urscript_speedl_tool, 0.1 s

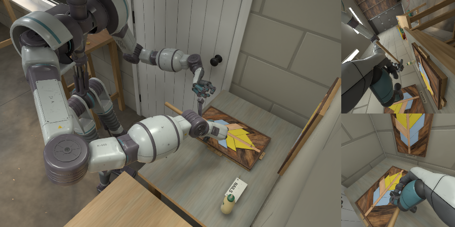R 217 881 737, 1 77 64, 94 22 -27, 9, tips 35 42 152, 33 73 154, 7 72 153. L 245 901 998, 72 12 -69, 67 15 73, 6, tips 24 -39 133, 26 -77 135, 9 -54 92. Base. Camera 1897, 2 73 69, 100 -3 0

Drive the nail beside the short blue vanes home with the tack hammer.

speedl(in_tool([-0.117, 0.037, -0.006, -0.40, -0.53, 0.21]), a=5) # right
rq_move(255) # right
set_thumb([-0.014, -0.011, 0.010]) # right
set_index([0.000, 0.000, 0.000]) # right
set_middle([0.000, 0.000, 0.000]) # right
speedl(in_tool([0.000, 0.000, 0.000, 0.00, 0.00, 0.00]), a=5) # left
rq_move(242) # left
set_thumb([0.000, 0.000, 0.000]) # left
set_index([0.000, 0.000, 0.000]) # left
set_middle([0.000, 0.000, 0.000]) # left
set_base([0.000, 0.000, 0.00])
